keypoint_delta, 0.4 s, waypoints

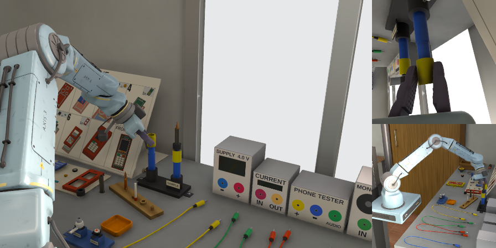R -100 429 1041, 62 77 16, -25 0 97, 23. Camera 568, 1 35 94, 100 -2 0

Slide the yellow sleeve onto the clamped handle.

R501529500496501507501501489
